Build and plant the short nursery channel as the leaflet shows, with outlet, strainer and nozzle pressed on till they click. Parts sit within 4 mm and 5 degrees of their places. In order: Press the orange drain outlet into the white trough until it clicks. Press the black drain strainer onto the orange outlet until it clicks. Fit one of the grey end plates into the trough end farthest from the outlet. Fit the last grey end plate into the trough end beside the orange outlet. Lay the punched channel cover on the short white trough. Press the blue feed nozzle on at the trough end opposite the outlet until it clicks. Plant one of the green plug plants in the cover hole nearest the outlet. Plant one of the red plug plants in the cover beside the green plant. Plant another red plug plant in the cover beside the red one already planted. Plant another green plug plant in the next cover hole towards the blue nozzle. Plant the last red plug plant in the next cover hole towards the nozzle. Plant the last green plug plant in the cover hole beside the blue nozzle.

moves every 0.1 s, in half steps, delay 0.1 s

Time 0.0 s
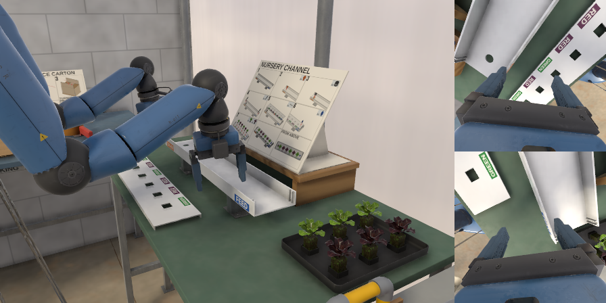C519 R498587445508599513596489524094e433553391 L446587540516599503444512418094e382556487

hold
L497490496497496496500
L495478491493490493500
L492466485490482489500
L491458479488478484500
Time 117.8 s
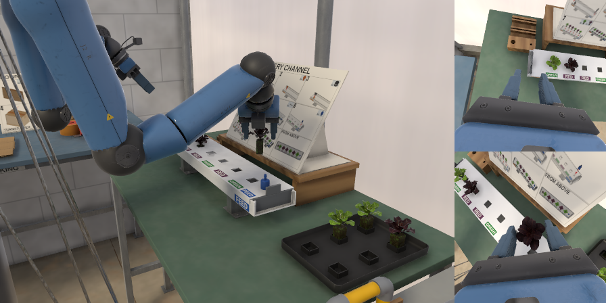C519 R520567482504578562600500493059e454550405 L436551567559577525539499408038e384553491

R433500580502466500500
R431502581502464502500
R431506579500464502500
R433510578500466500500
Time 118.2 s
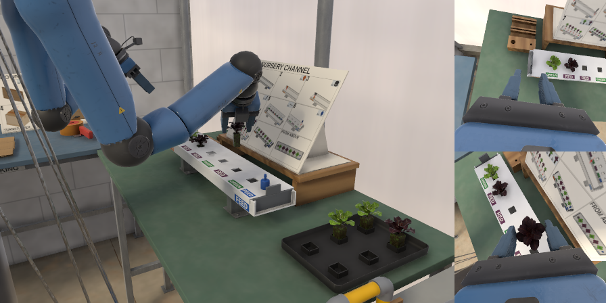C519 R505568500487578561598500520059e456548413 L436551567559577525539499408038e384553491

R432512577500466500500
R437518570500468500500
R446526560502474500500
R465532539502482500500
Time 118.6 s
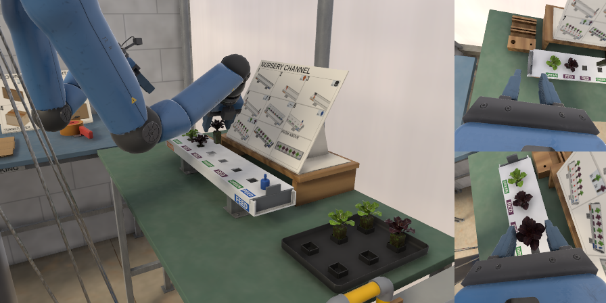C519 R491573516474578557591500542059e458545422 L436551567559577525539499408038e384553491

R483532519500490500500
R493524505
R500514500
R502508498
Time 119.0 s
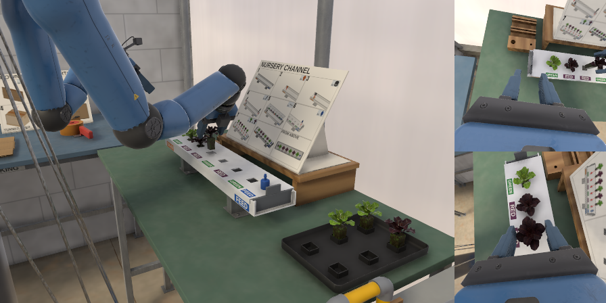C519 R489578519471578555589500546059e458544423 L436551567559577525539499408038e384553491

hold
hold
R500500500
hold
hold
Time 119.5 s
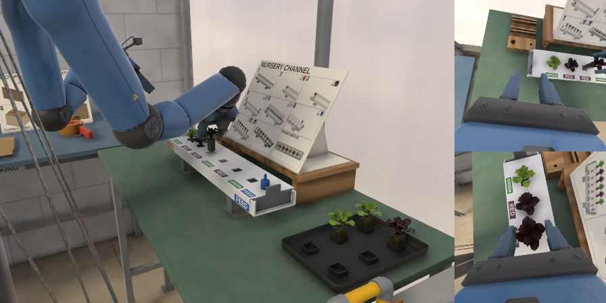C519 R489579518471578555589500546059e458544423 L436551567559577525539499408038e384553491

R500510498502502500500
R500522498502504502500
R500532498
R500536500500502500500
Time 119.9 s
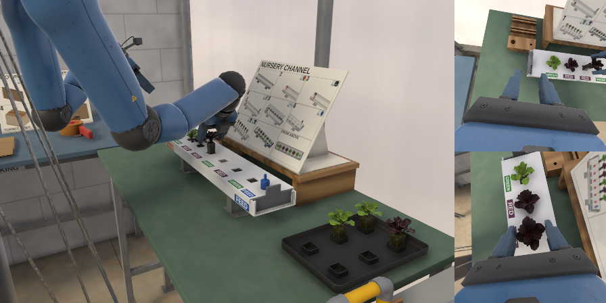C519 R489583518471577557590500545059e457545422 L436551567559577525539499408038e384553491

R500534500
R500526500
R500516500
R500508500
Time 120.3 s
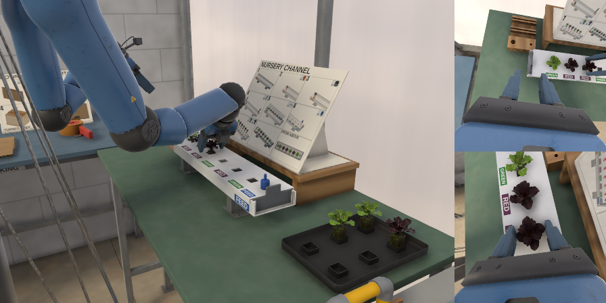C519 R489589518472578557590501544059e457545422 L436551567559577525539499408038e384553491

hold
hold
R500502500500500500516
hold
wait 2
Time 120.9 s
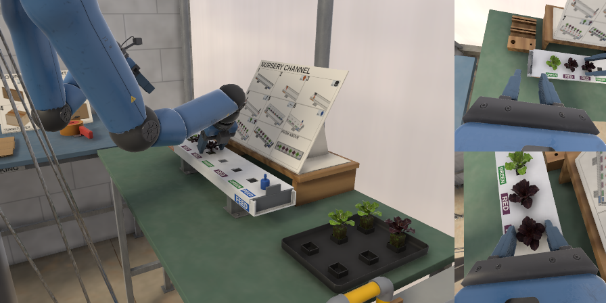C519 R489589518472577557590500544061e457545422 L436551567559577525539499408038e384553491

R500500500
hold
R498486498
R498466498
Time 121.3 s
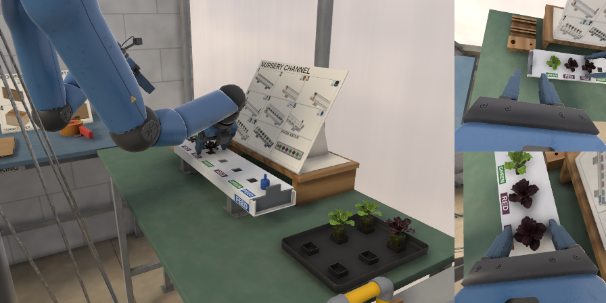C519 R489589518472577557590501544075e456545422 L436551567559577525539499408038e384553491

R503452495500502500500
R509448493500506500500
R523454476500512500500
R542468456500522500500
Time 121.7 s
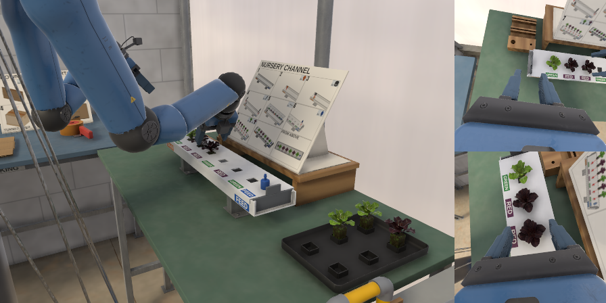C519 R490579517474578558591500541075e456546420 L436551567559577525539499408038e384553491

R556480441500532500500
R561488435500536500500
R563494432500536500500
R565498432500534500500
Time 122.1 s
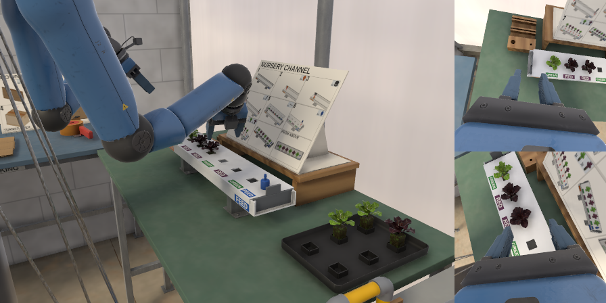C519 R502575503489577562598500518075e454549411 L436551567559577525539499408038e384553491

R563500434500534500500
R563502434500536498500
R565502432498536498500
R563502430498536500500
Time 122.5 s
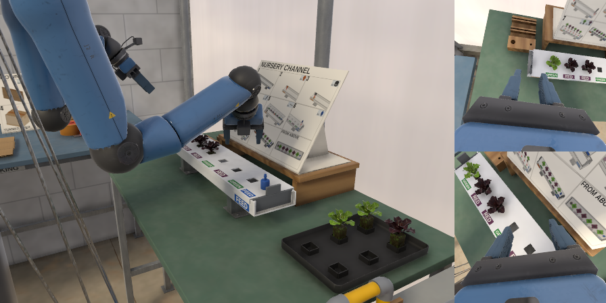C519 R517575488506577563600500491075e451551404 L436551567559577525539499408038e384553491

R563504430500536500500
R563506430500534500500
R565506430500536498500
R563508430500536498500
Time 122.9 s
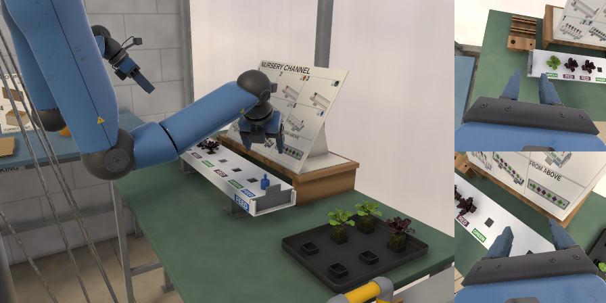C519 R531576472522578559593500464075e449552400 L436551567559577525539499408038e384553491

R561510431498536500500
R563510430498536500500
R562510428500536500500
R562512428500536500500
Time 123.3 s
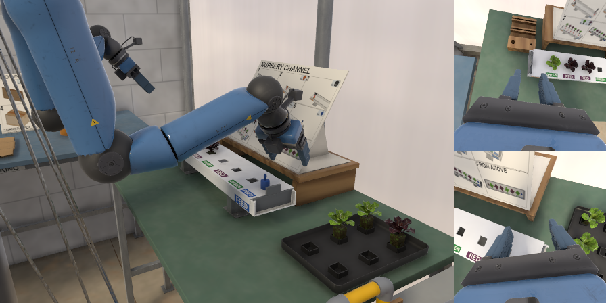C519 R544578456538578550580500440075e450552398 L436551567559577525539499408038e384553491

R562514428500534498500
R562516426498534498500
R560522429498536500500
R557526433500534500500
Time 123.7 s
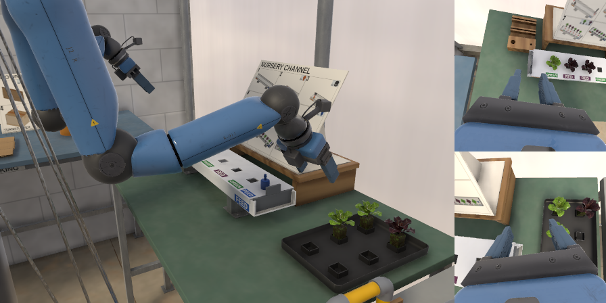C519 R558582440550578538561500421075e454551397 L436551567559577525539499408038e384553491

R545530445500526500500
R527534466498518498500
R512530484
R501520496500502500500
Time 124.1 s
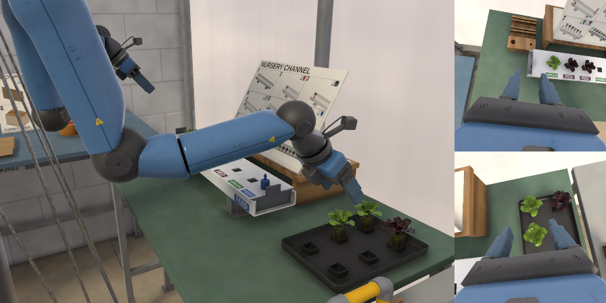C519 R567589429556578528546499411075e456551397 L436551567559577525539499408038e384553491

R500510500
R500506500
hold
hold
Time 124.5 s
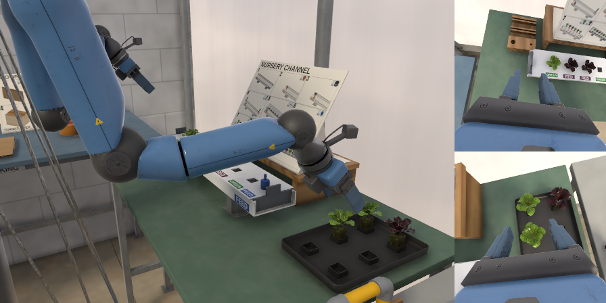C519 R567591429556578529546500411075e456551397 L436551567559577525539499408038e384553491

hold
R500516500
R498534500
R498544500
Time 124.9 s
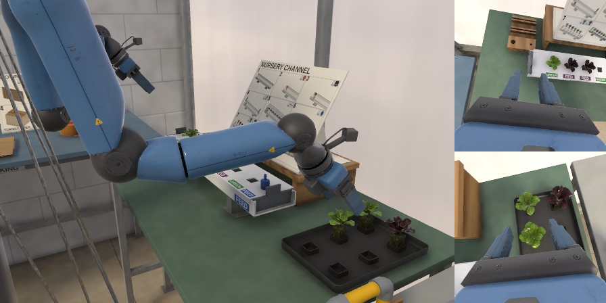C519 R567595429556578529546500411075e456551397 L436551567559577525539499408038e384553491

R500546500
R500536500
R500524500
R500514500
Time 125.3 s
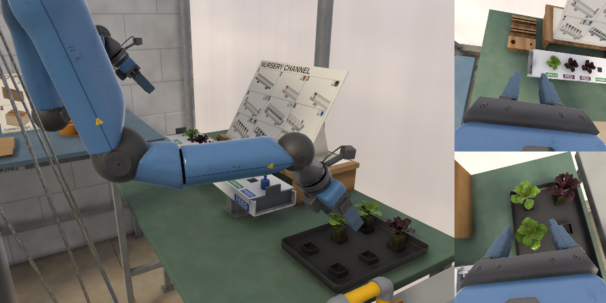C519 R567603429556578529546500411075e456550397 L436551567559577525539499408038e384553491

R500506500
R500502500
hold
hold
R498500500500500500497
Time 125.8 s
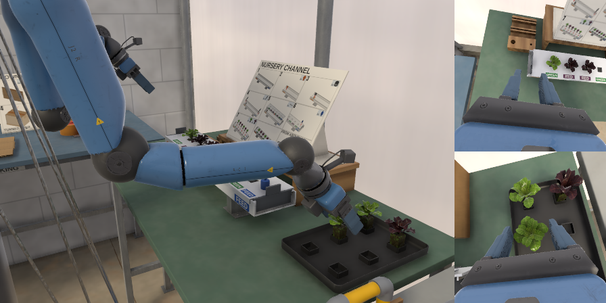C519 R567604429556578529546500411075e456550397 L436551567559577525539499408038e384553491

hold
hold
hold
R500498500500500500497
hold
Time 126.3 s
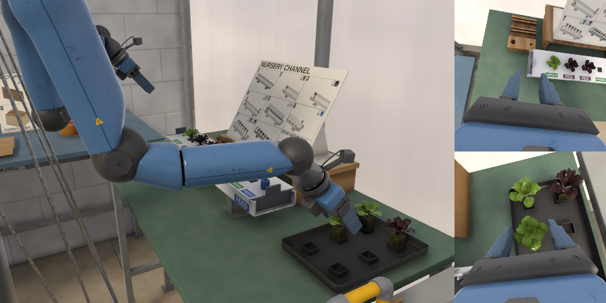C519 R567604429556578529546500411069e456550397 L436551567559577525539499408038e384553491

R500500500500500500497
hold
hold
hold
R500500498500500500497
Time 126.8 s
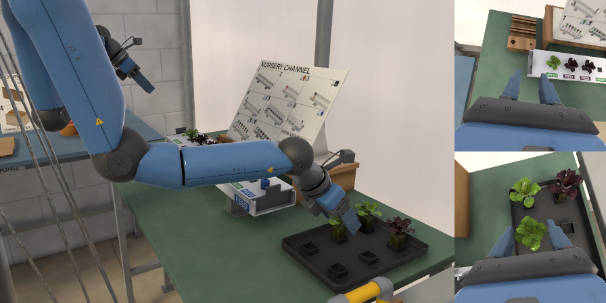C519 R567604429556578529546500411066e456550397 L436551567559577525539499408038e384553491

R500500498500500500496
R500496500
R500478500
R500456502
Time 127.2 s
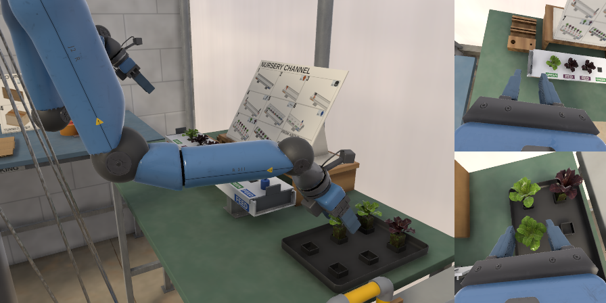C519 R567604429556578529546500411063e456551397 L436551567559577525539499408038e384553491

R496440513500494500497
R490436528500488500496
R481442551500478500500
R474452570500470500500
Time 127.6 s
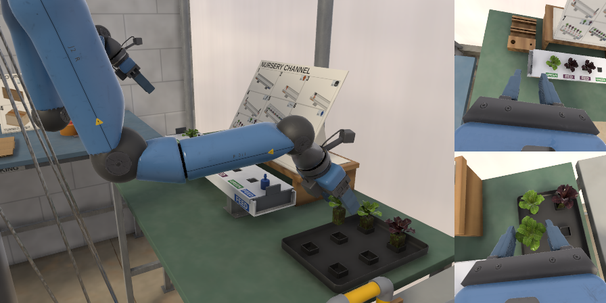C519 R565591434554578532552500414060e456550397 L436551567559577525539499408038e384553491

R468462575500466500500
R464470574502464500500
R462476570502464500500
R461478568500464500500
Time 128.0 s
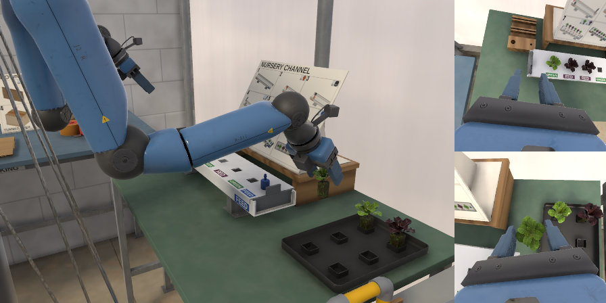C519 R558583450544578545572500431060e457550400 L436551567559577525539499408038e384553491

R457478567500464500500
R455480563500464502500
R452482561500466502500
R452484559500466500500
